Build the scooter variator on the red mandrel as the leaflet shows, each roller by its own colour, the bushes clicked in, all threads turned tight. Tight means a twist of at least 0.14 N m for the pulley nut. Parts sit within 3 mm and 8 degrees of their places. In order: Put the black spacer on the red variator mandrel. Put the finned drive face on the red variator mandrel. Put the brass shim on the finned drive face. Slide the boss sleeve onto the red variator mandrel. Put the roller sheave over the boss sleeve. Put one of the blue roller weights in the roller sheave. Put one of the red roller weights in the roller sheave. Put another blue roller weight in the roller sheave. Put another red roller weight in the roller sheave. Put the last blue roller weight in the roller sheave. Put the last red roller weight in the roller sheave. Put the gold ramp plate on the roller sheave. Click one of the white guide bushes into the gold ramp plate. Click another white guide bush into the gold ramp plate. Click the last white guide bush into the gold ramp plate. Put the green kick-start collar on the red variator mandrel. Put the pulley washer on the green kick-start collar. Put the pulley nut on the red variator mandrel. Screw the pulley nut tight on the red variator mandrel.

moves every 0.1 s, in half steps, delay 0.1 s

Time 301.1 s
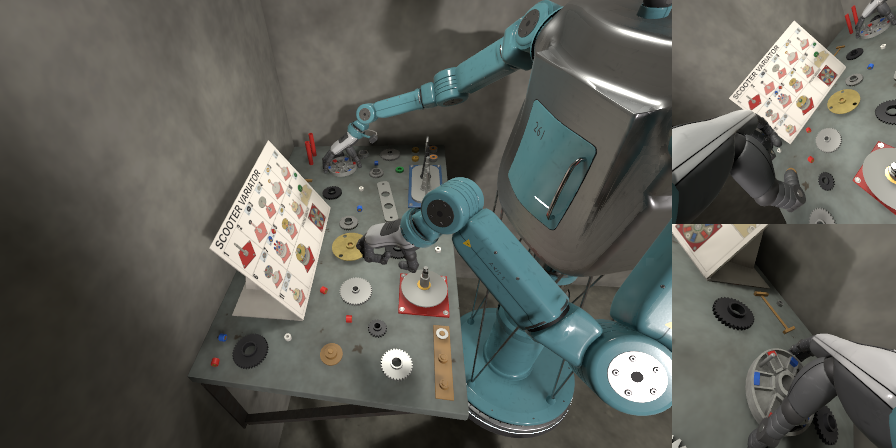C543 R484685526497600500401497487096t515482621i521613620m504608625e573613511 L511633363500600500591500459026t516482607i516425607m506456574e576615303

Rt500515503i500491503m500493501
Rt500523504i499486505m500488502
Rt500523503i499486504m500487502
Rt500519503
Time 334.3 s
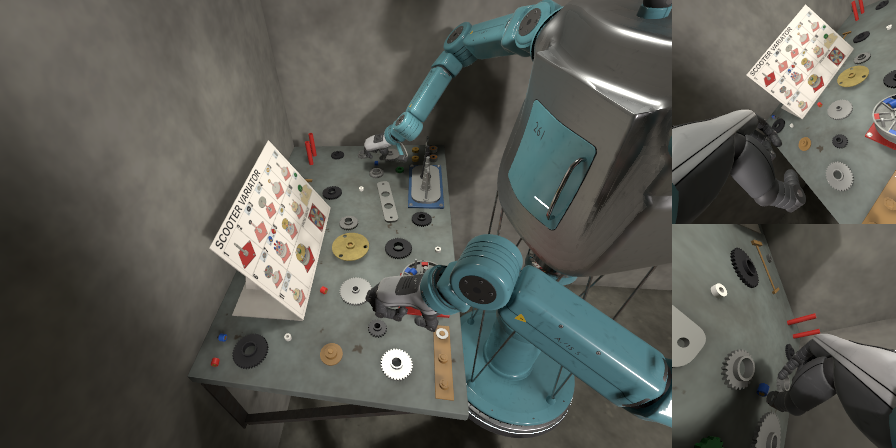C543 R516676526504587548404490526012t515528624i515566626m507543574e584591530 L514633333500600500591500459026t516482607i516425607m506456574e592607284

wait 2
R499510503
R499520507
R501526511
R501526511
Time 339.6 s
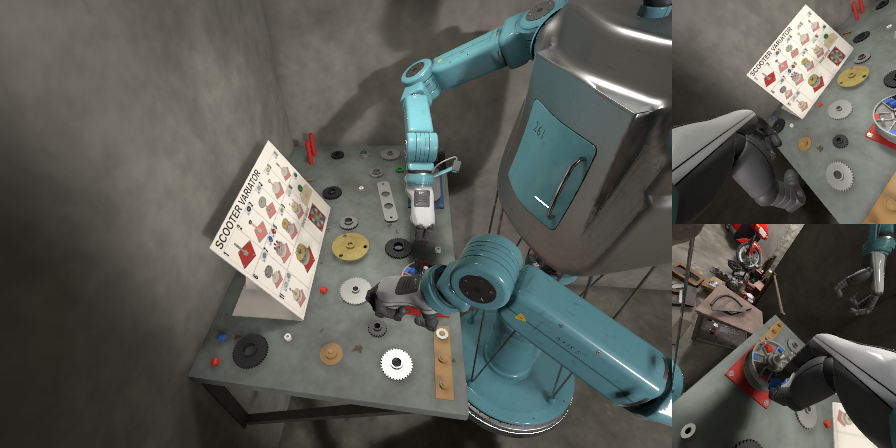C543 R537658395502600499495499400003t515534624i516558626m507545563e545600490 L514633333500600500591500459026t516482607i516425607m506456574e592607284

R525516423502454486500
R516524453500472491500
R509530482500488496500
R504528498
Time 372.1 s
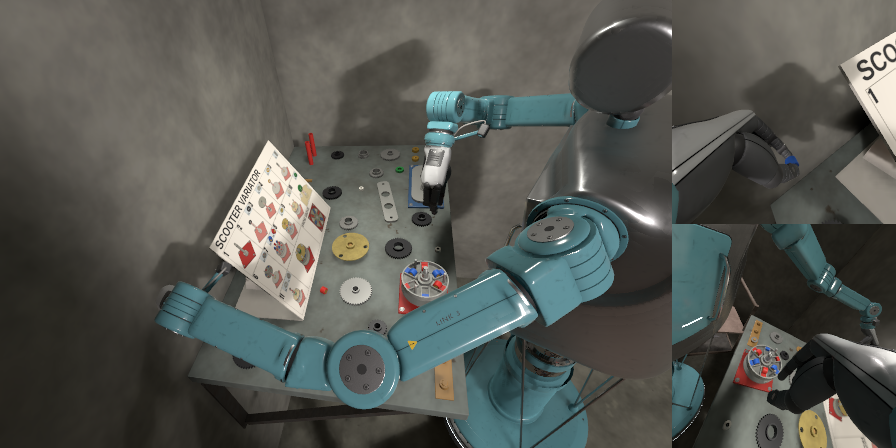C543 R545640412507600494450498414010t515529625i515565626m506543574e597622482 L409649358503593536594509468003t515467624i516443626m507455563e497615307

hold
hold
hold
B500499503
B499496511
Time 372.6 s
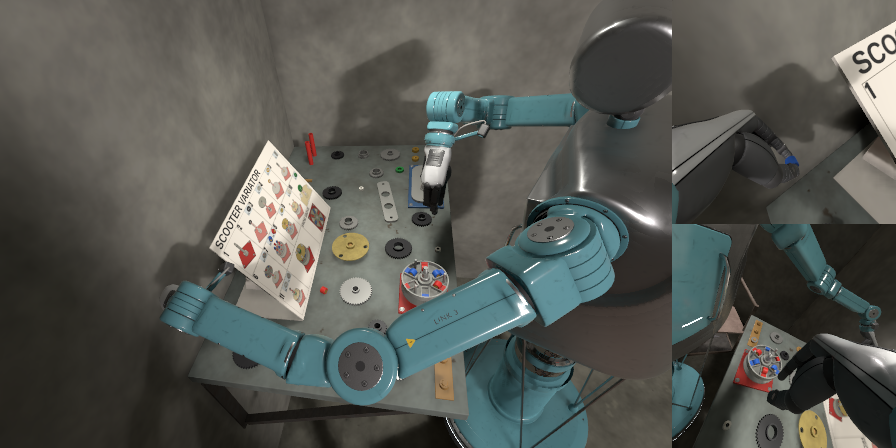C543 R545640412507600494450498414010t515529625i515565626m506543574e597622482 L409651358503593536594510468003t515467624i516443626m507455563e497616307

B498492522
R502500499 B497487534
B496483544
B495480554
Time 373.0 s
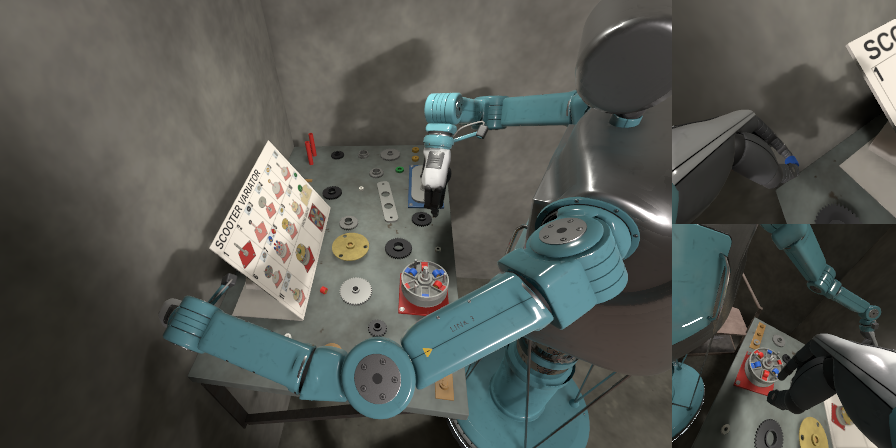C543 R545640408508600495457498410010t515529625i515565626m506543574e590622483 L414651344500593536596510476003t515467624i516443626m507455563e508616299

B494477562
L500500500 B494474568
B494473573
B494472576
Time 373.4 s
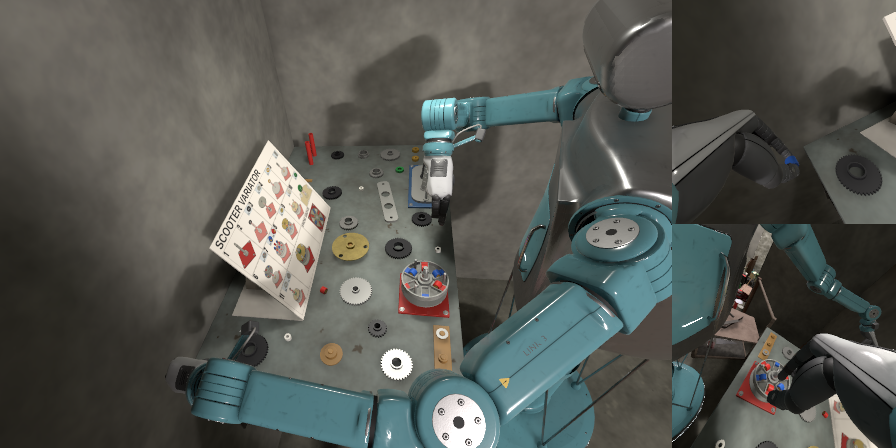C543 R547640401509600496475498403010t515529625i515565626m506543574e576622483 L430651313493593536599510495003t515467624i516443626m507455563e533616286

B494471578
Lt502491498 B495471577
B495472575
B494474570
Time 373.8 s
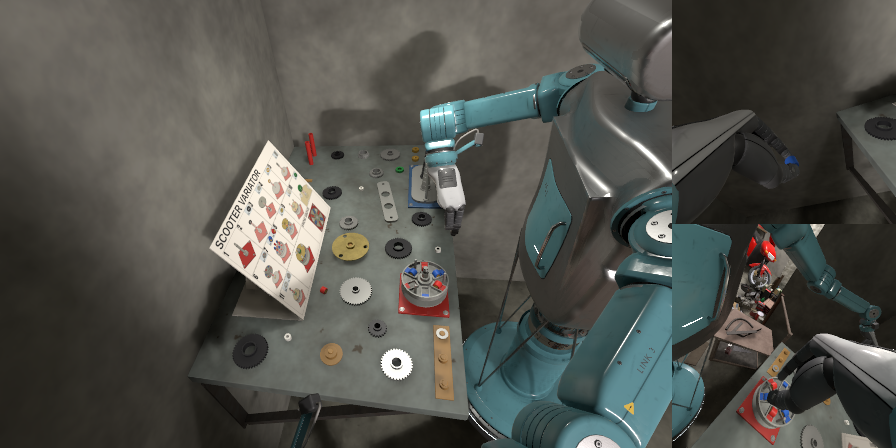C543 R550640392509600498498498400010t515529625i515565626m506543574e560622479 L458651280485593533598510518003t515467624i516442626m507455563e563616278

B494476564
B495479557
B496482548
B497486538
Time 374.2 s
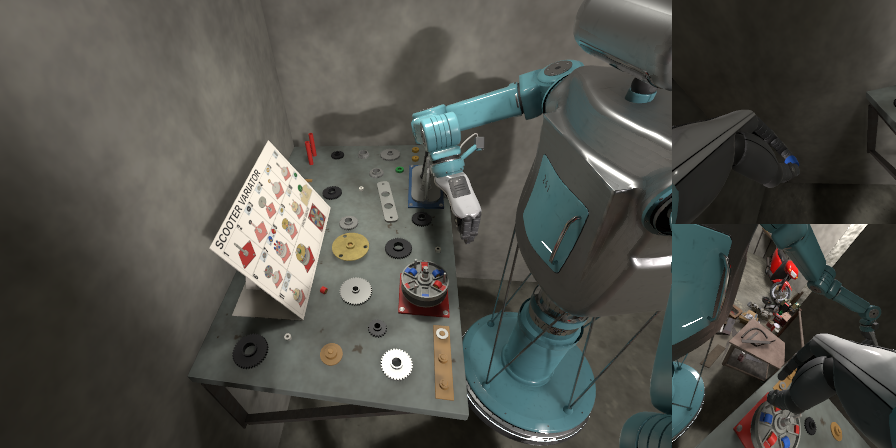C543 R555640386509600500517498401010t515529625i515565626m506543574e549622473 L485650258479593529593510536003t515467624i516442626m507455563e588616276

B498490527
B499495515
hold
hold
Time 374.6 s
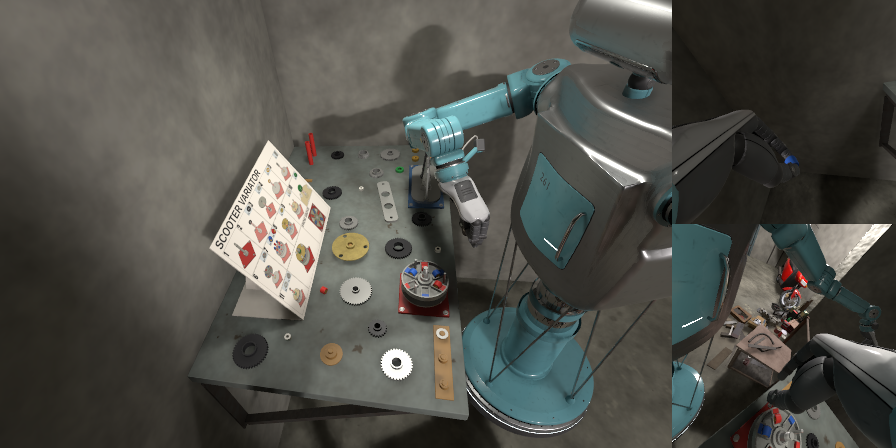C543 R557640384509600501524498403010t515529625i515565626m506543574e545622471 L496651252477593528590510543003t515467624i516442626m507455563e595616276

hold
hold
R491488509500504500500 L505500518497502499500
R480478522501510502500 L511500537496506497500
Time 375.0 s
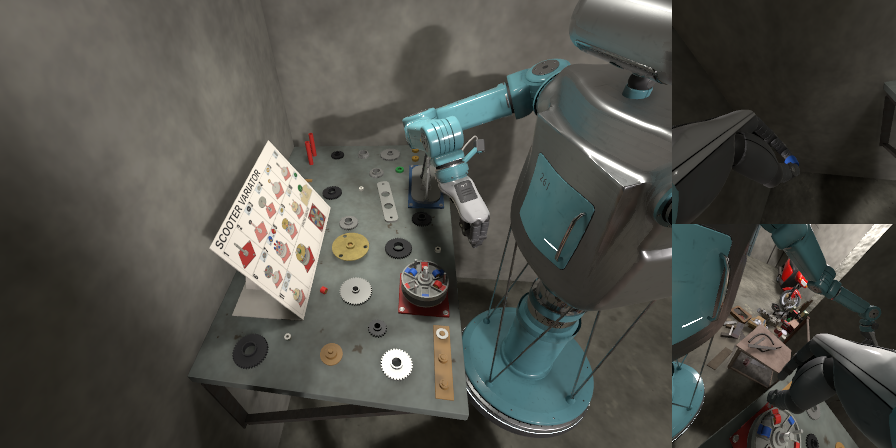C543 R556640384509600501523498403010t515529625i515565626m506543574e545622472 L496651252477593528590510542003t515467624i516442626m507455563e596616276

R460476544500518504500 L520502564493512495500
R442482562500526504500 L525502586490514494500
R431488575500532504500 L528502601487516493500
R426492579500536504500 L531502606487518493500
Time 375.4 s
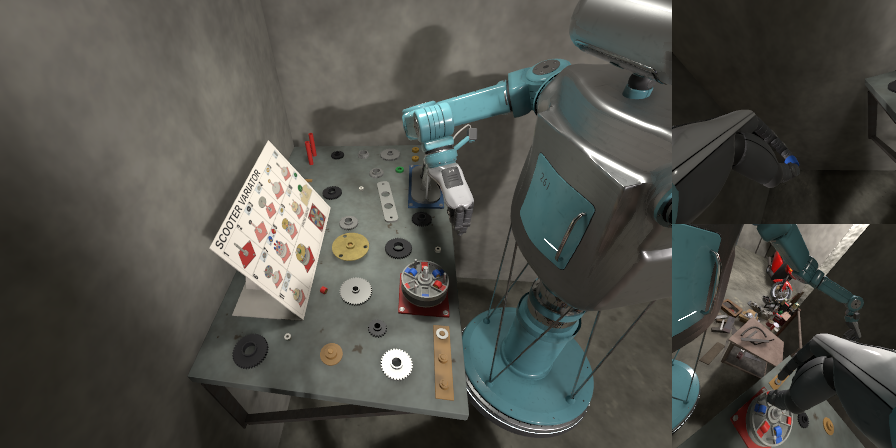C543 R547635394507600499509499400010t515529625i515565626m506543574e547619484 L500651267482596523594509534003t515467624i516442626m507455563e604617273

R423492581501536506500 L532504608487520493500
R425492580503536505500 L530504609487520493500
R427492577503534505500 L530504609487520493500
R433494571503530505500 L532504608488518495500
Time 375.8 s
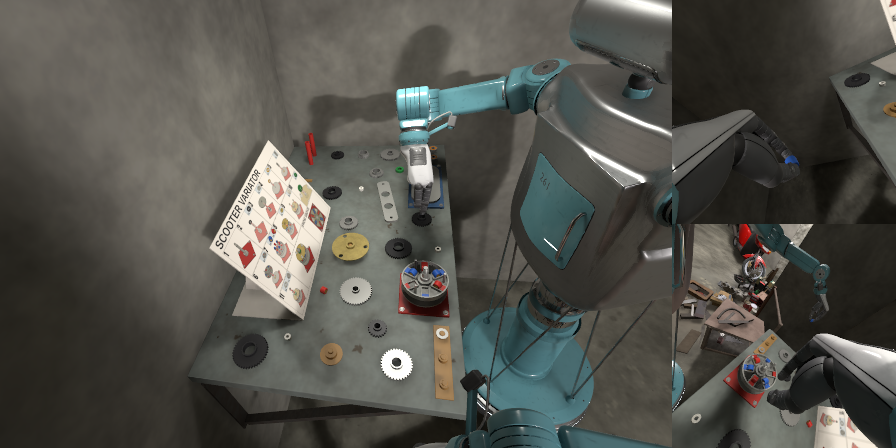C543 R531634411503600499482499402010t515529625i515565626m506543574e553617498 L507652289489598515598507520003t515467624i516442626m507455563e607617272

R449496554503522505500 L532502608488518495500
R467496536502516504500 L532502608488520495500e478508509
R484498517 L530504609486520496500e469510514
L530504609485520497500
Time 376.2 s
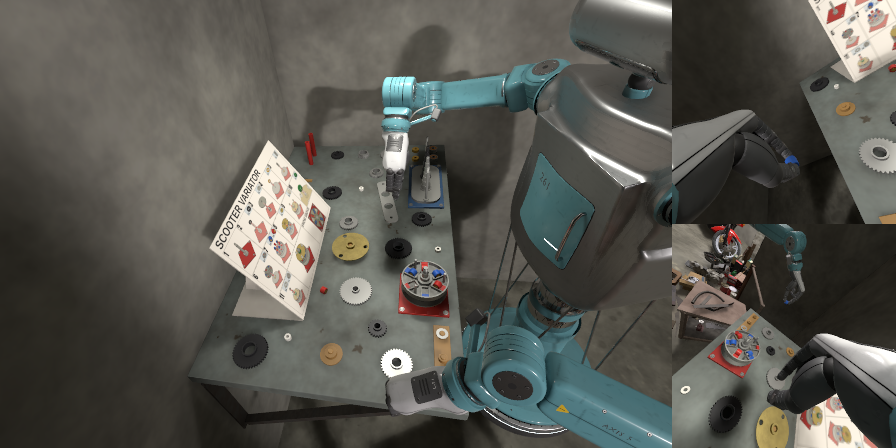C543 R521633422500600500468500405010t515529625i515565626m506543574e555616503 L514653311494600507600505506003t516467624i516442626m507455563e603619274

L532504608485518497500
L532504608487518498500
L532502608487520498500
L532504608486520498500
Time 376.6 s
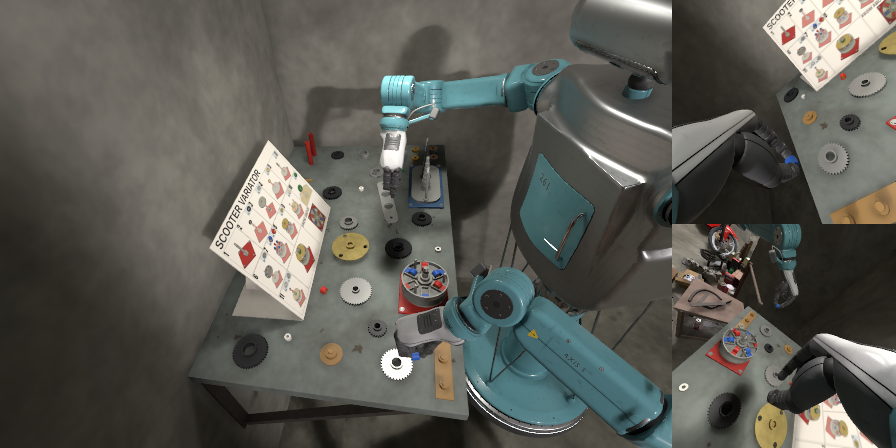C543 R521633422500600500468500405010t515529625i515565626m506543574e555616503 L521654334496600497600504492003t516467624i516442626m507455563e592624281

L532506608486520498500
L533506609486520498500
L532510608487518500500
R500500500500502500500 L532514605487518500500e441516576
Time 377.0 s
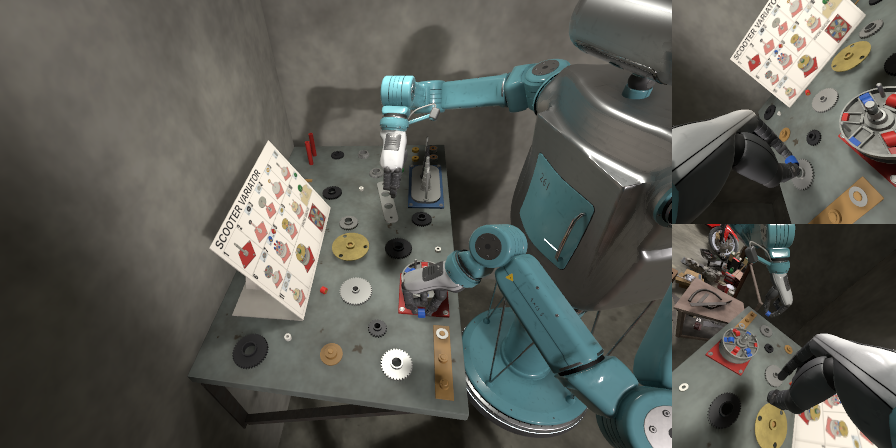C543 R521633422500600500468500405010t515529625i515565626m506543574e555615503 L527655356496599487597501478003t516467624i516442626m507455563e579630295

L529522591488516502500
R500500500500500500500 L522526572489514501500
L513532543
L505532518
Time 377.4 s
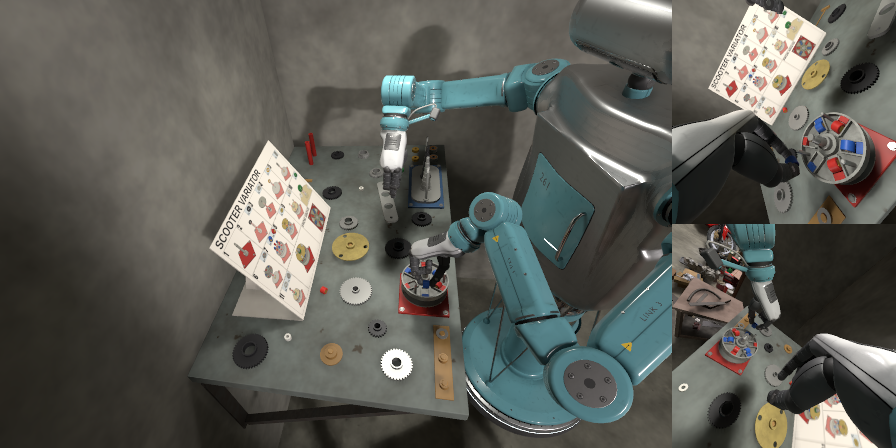C543 R521633422500600500467500405010t515529625i515565626m506543574e555615503 L533659374493597479594500467003t516467624i516442626m507455563e572633307

L501528502
L500522500
hold
L500504500
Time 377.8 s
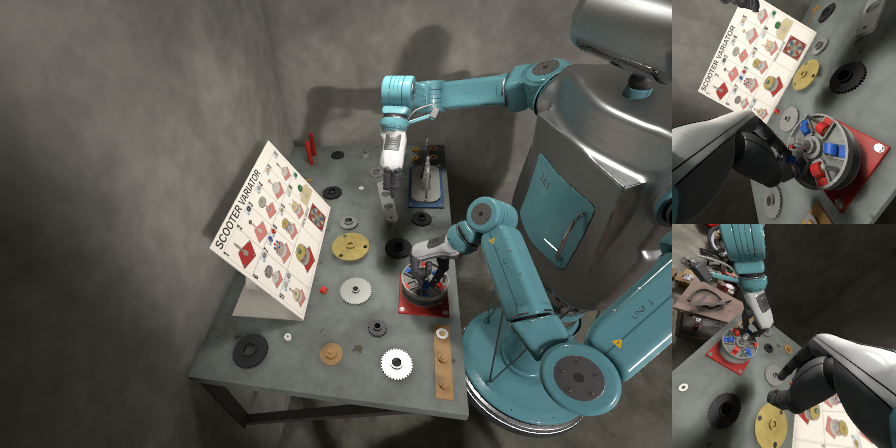C543 R521633422500600500467500405010t515529625i515565626m506543574e555615503 L533665375493597479594500467003t516467624i516442626m507455563e573635307

hold
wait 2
L500500500499496503500
L500500500500492504500
L500502500500490504500
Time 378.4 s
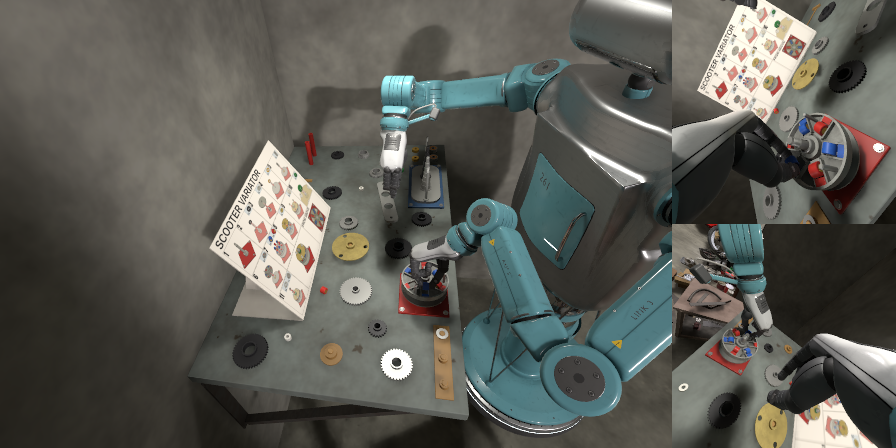C543 R521633422500600500467500405010t515529625i515565626m506543574e555615503 L533665375492597478595501469003t516467624i516442626m507455563e573636307

L498504501501488502500
L498508501501492502500
L499510498
L501512497
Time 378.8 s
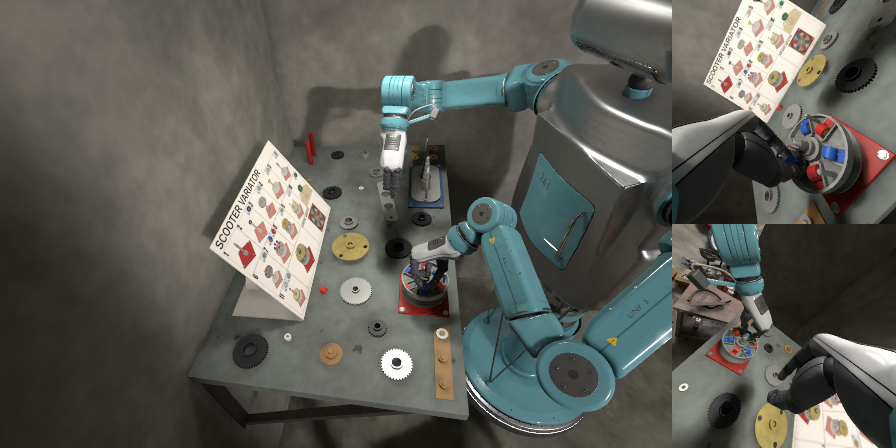C543 R521633422500600500467500405010t515529625i515565626m506543574e555615503 L533666375492597479597503475003t516467624i516442626m507455563e573637309

L500512500
hold
hold
L500500500
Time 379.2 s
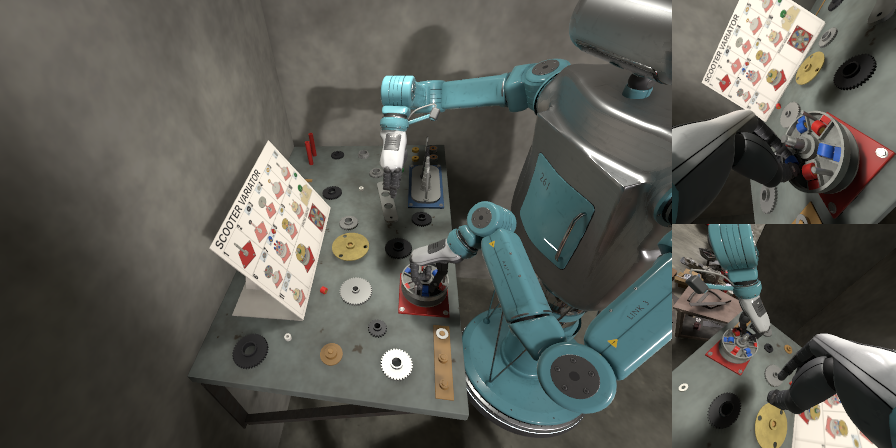C543 R521633422500600500467500405010t515529625i515565626m506543574e555615503 L533668375492597479597503475003t516467624i516442626m507455563e574638308

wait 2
L500502500t501496499i501504499
Lt501500500i500501500
Lt500501500i500499500
L500498500t500502500i500499500
Lt500502500i500498500
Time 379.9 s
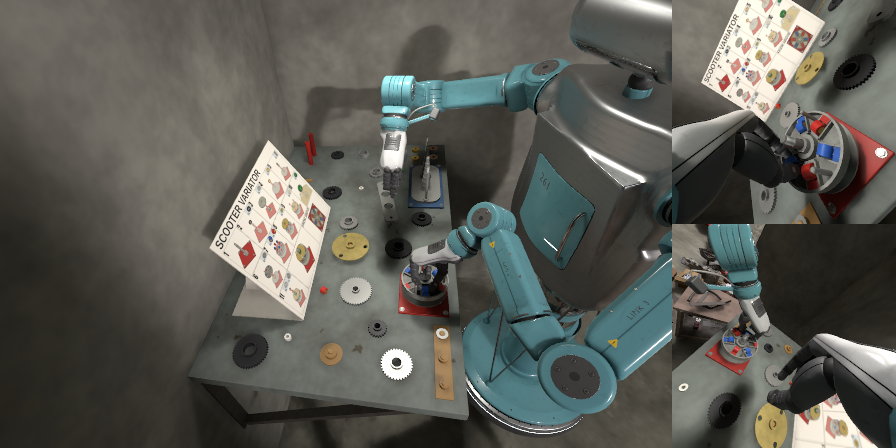C543 R521633422500600500467500405010t515529625i515565626m506543574e555615503 L533668375492597479597503475005t516468625i516441626m507455563e574638308

Lt500503500i500497500
Lt500503500i499494500m500502503
Lt499501500i499496500m500501504
Lm500501508
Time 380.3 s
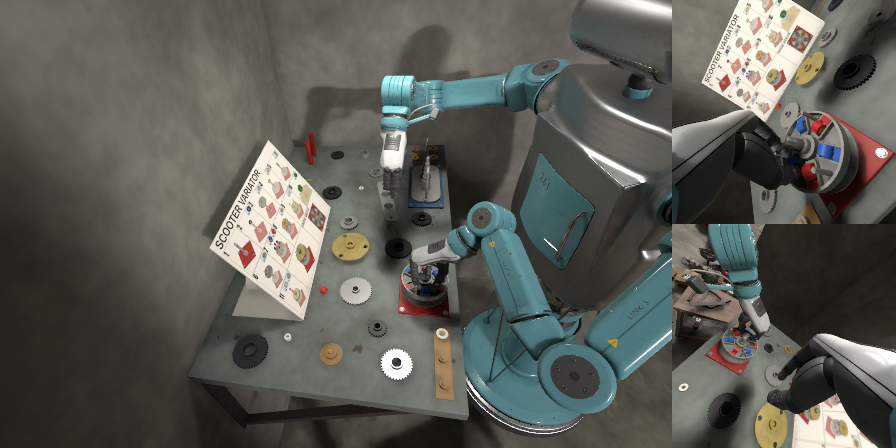C543 R521633422500600500467500405010t515529625i515565626m506543574e555615503 L533668375492597479597503475010t516471625i515437626m507456564e574638308

Lt500499500i500499500m500500505
R498500514 L500486500t500501500i500497499
R497500533 L500468500i500496499m500500502
R494500562 L492448502498500501500
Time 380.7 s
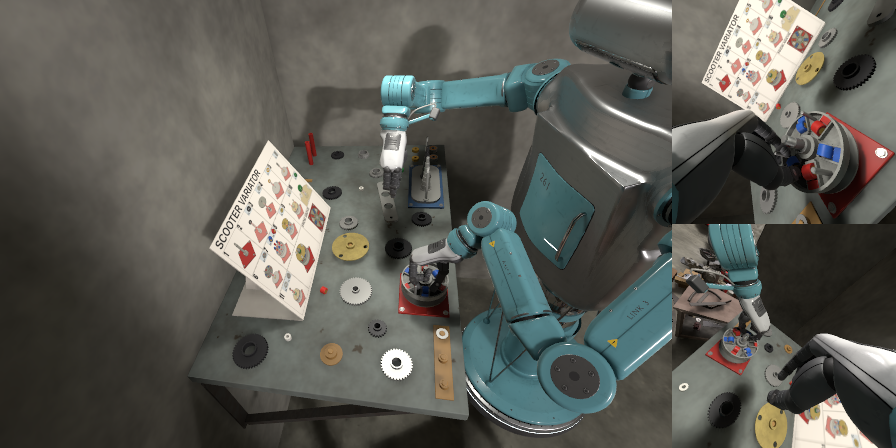C543 R521633424500600500467500405010t515529625i515565626m506543574e557615505 L533666375492597479597503475011t515471625i515435625m507456570e573637309

R491500586 L479434507496502502500i499499500m499500502e465462516
R488500599 L450448517494504501500m499500502
R488502599 L421476526490508503500i500501500m500500502
R492500579 L403498531489510506500m500500502
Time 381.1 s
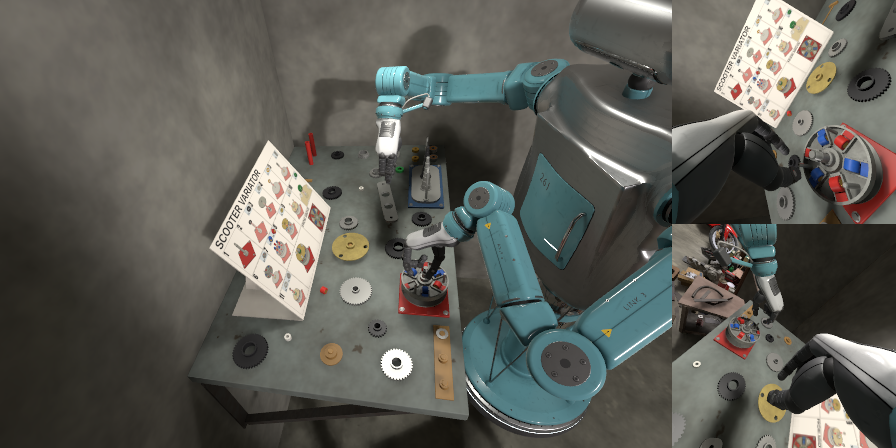C543 R519633442500600500467500405010t515529625i515565626m506543574e567614516 L525655377490597476596503473012t515472625i515433625m506456572e566630314

R495500555 L400506532489512506500
R497500529 L400510532489512506500
L400512532490510507500
L400516532490510507500e479476554
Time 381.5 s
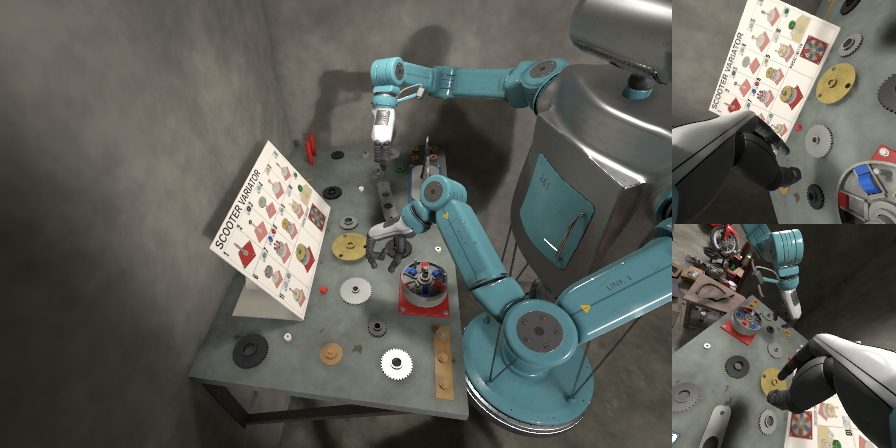C543 R518633452500600500467500405010t515529625i515565626m506543574e571613520 L504656383485594469594503465012t515472625i515433625m506457574e560626325

L401522531490510507500e481478558
L407536526493510508500e486488559
L415554522495508507500
L428566518
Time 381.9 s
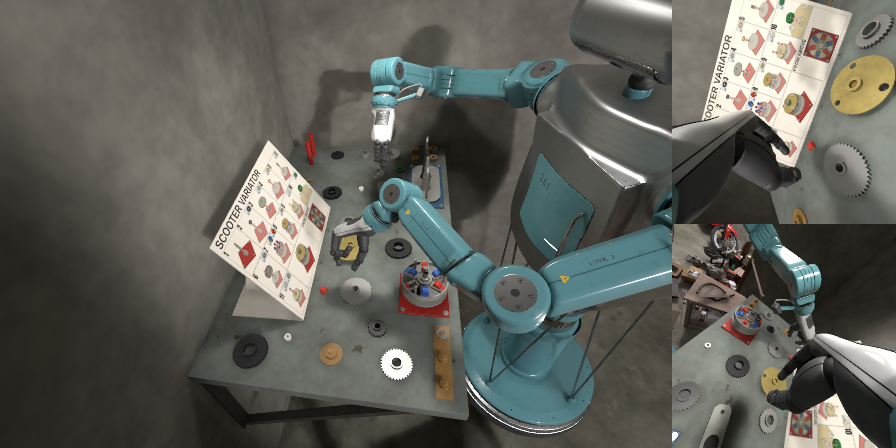C543 R518633452500600500467500405010t515529625i515565626m506543574e570613520 L484662389480591464591504459012t515472625i515433625m506457574e557622338

L442568515499504503500e499496559
L462556509e497488542
L479538502e498490526
L491524500e499496512
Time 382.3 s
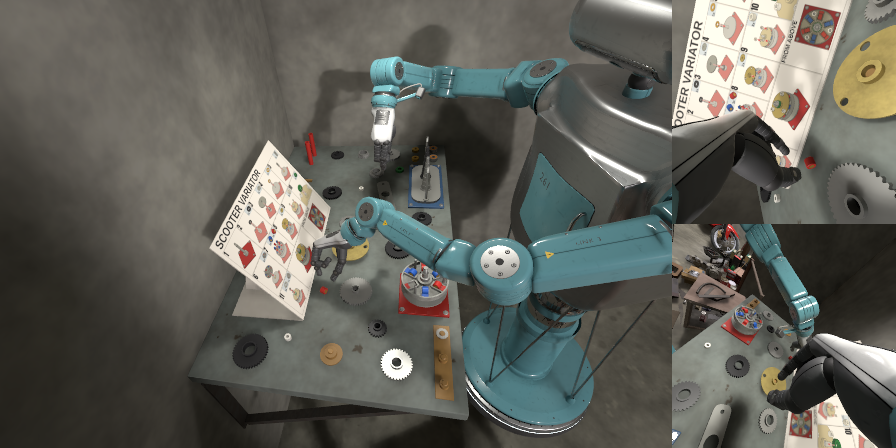C543 R518633452500600500467500405010t515529625i515565626m506543574e570613520 L473674392478590463590505457012t515472625i515433625m506456574e557621348

hold
hold
hold
hold
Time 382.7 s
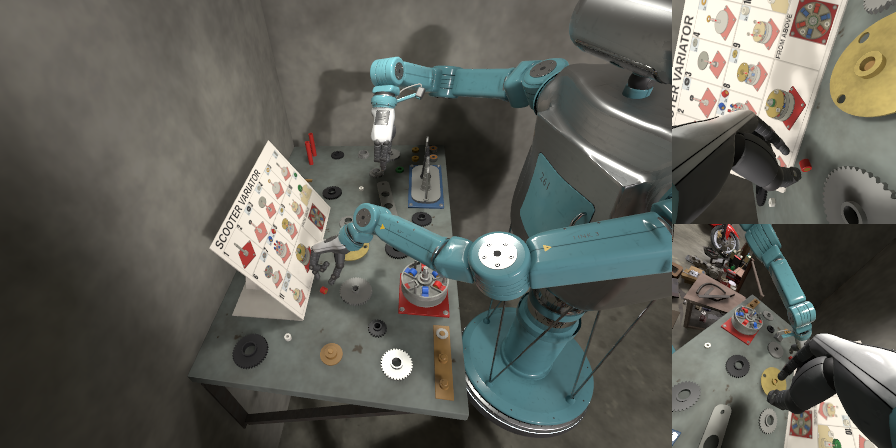C543 R518633452500600500467500405010t515529625i515565626m506543574e570613520 L473676392477590464590505457012t515472625i515433625m506456574e557621348

L500512500
L499524503500498500500
L498530501
L495528496
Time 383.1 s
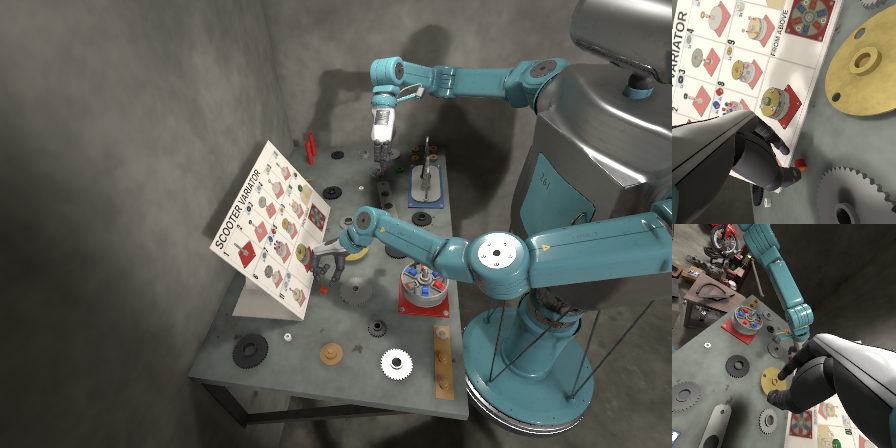C543 R518633452500600500467500405010t515529625i515565626m506543574e571613520 L472680392478590464591505458012t515472625i515433625m506456574e557622350

L495526491
R500500500 L496520493
L498512496
hold
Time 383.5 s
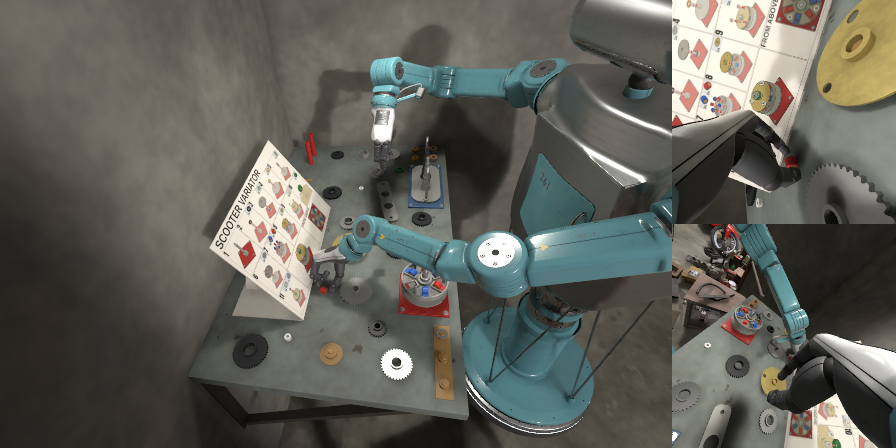C543 R518633452500600500467500405010t515529625i515565626m506543574e571613520 L472684390478590464590505458012t515472625i515433625m506456574e558624352

L499500498
hold
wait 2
Lt500494500i500504500
hold
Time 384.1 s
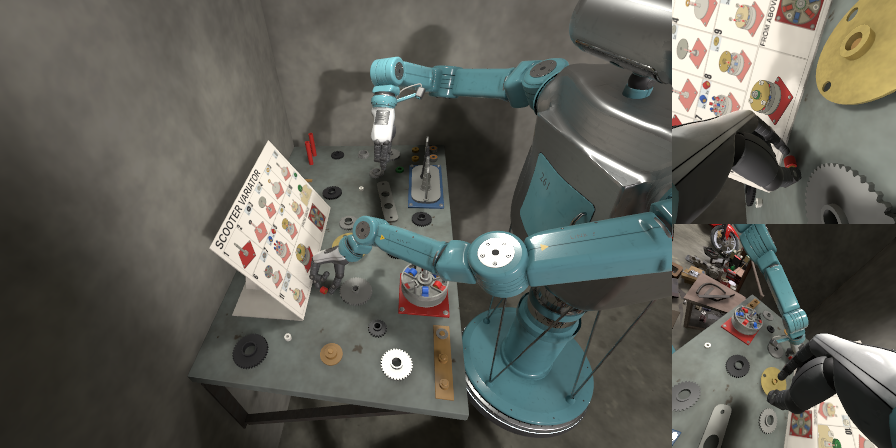C543 R518633452500600500467500405010t515529625i515565626m506543574e571613520 L472684390478590464590505458012t515472625i515433625m506457574e558624352

Lt500494500i500504500
Lt500495500i500504500
Lt500495500i500504500
Lt500495500i500505500
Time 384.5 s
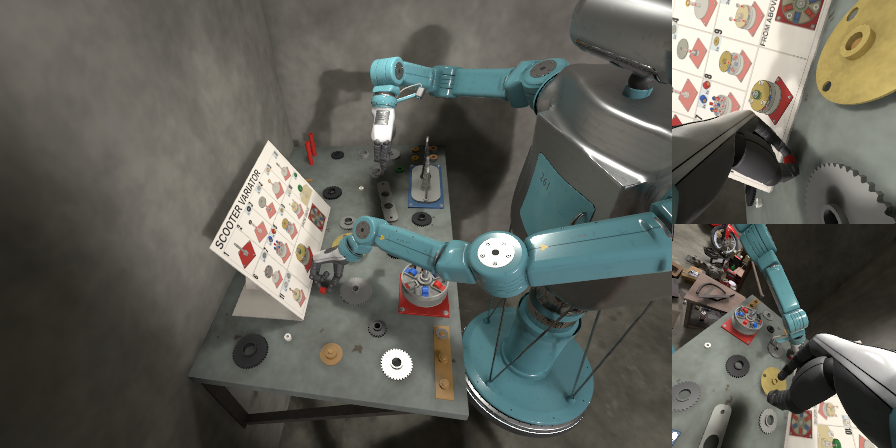C543 R518633452500600500467500405010t515529625i515565626m506543574e571613520 L471684390478590464590505458003t515465625i515438625m506456574e558624352

Lt500497499i500503499
Lt501493497i501507497m500500498
Lt501492497i501507497m500500497
Lt501491497i501508498m500500497
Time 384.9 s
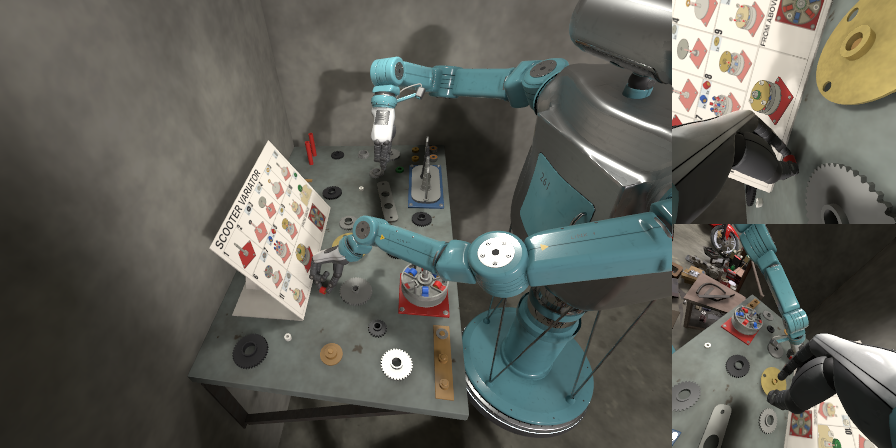C543 R518633452500600500467500405010t515529625i515565626m506543574e571613520 L471684390478590464591505458001t515464625i516439625m506456573e558624352

Lm500500497
Lm500500497
Lm500500497
L500494500
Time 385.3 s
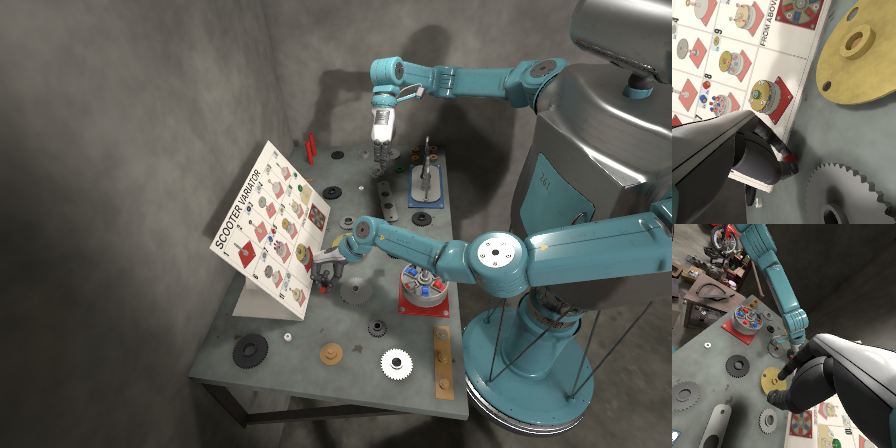C543 R518633452500600500467500405010t515529625i515565626m506543574e571613520 L471684390478590464591505458001t515464624i515439625m506456569e558624352

L500480500m500500497
L506466499500502500500
L519454497502506499500
L540450490504514495500m500500497
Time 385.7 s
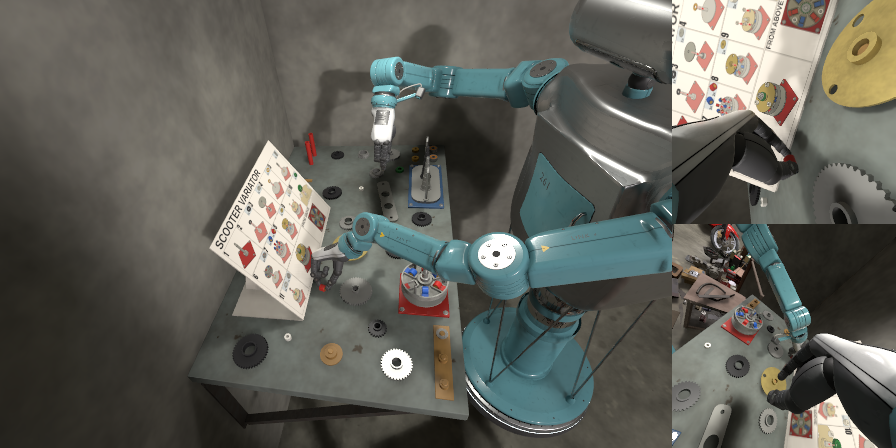C543 R518633452500600500467500405010t515529625i515565626m506543574e571613520 L472679390477590464590506457001t515464624i515439626m506456566e557622346

L569452484510522493500
L590458478511528490500e511492379
L602464476511530487500m500499498e520490383
L605468476510532485500e527490396
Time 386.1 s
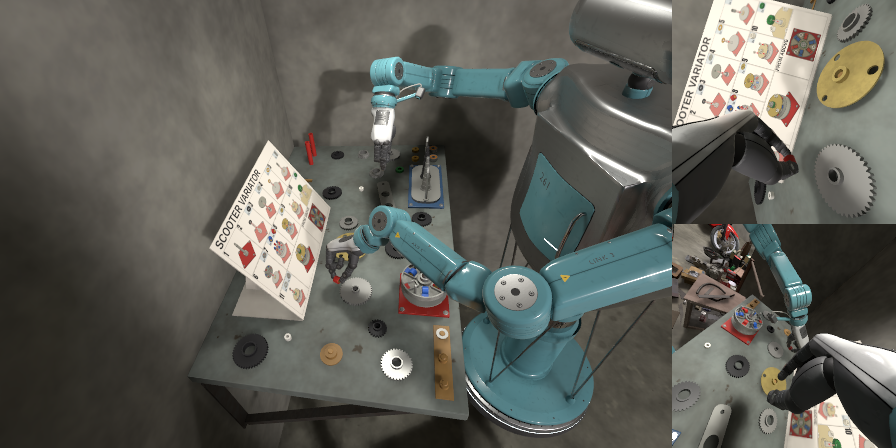C543 R518633452500600500467500405010t515529625i515565626m506543574e571613520 L487670387476593473582505443001t515464624i515439626m506456564e559621322

L605470476512534485500e532490406
L605470476511532483500
L605470476510532484500
L600474479508532485500
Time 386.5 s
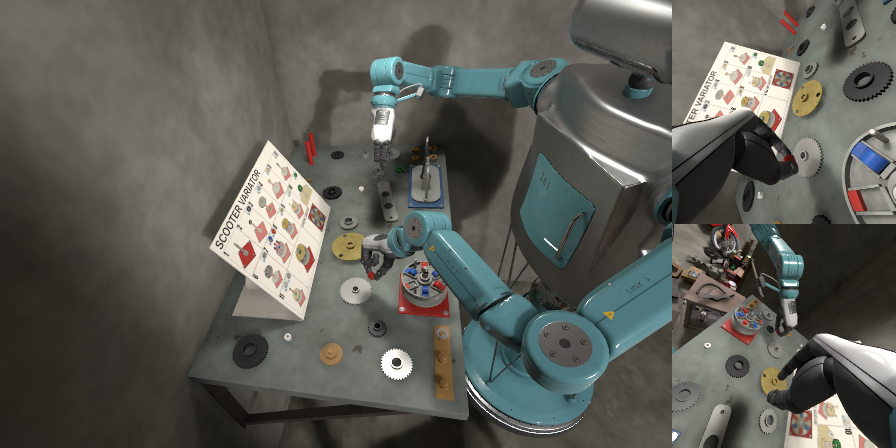C543 R518633452500600500467500405010t515529625i515565626m506543574e571613520 L510663383481597486567502426001t515464624i515439626m506455562e567619303

L588482483506528486500
L566496488504522486500
L537514492
L514524497502504495500
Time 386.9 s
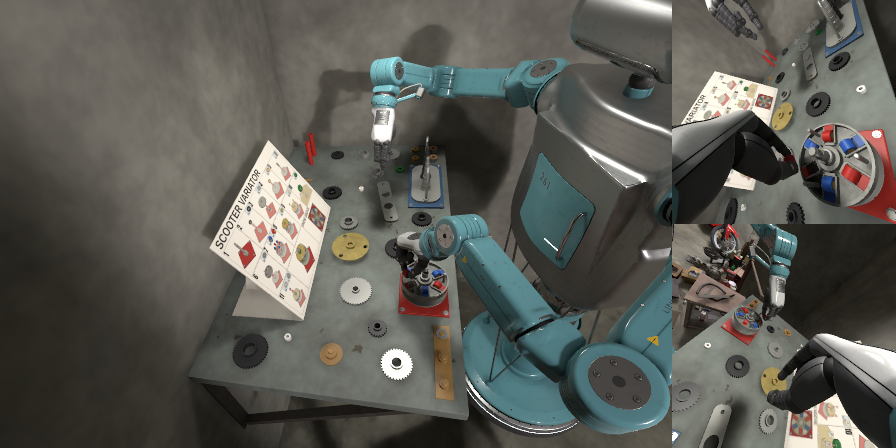C543 R518633452500600500467500405010t515529625i515565626m506543574e571613520 L526660380487599493552500415001t515464624i515439626m506455562e572618295

L503526501
L500518500
L500510500
hold
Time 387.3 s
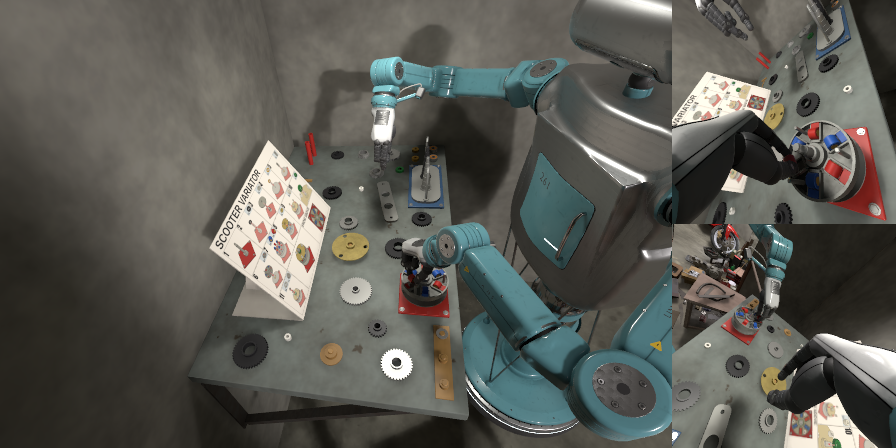C543 R518633452500600500467500405010t515529625i515565626m506543574e571613520 L527665379489599493552500414001t515464624i515439626m506455562e573620295

hold
hold
hold
L500500500500506500500
L499500498498512501500
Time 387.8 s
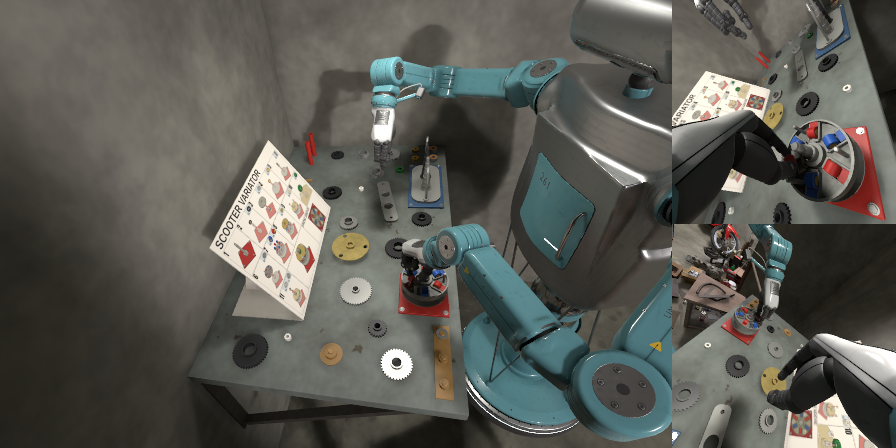C543 R518633452500600500467500405010t515529625i515565626m506543574e571613520 L527665379489599493551500414001t515464624i515439626m506455562e573620295

L501504497498510501500
L501510497499506498500
L499514498499504498500
L500514500
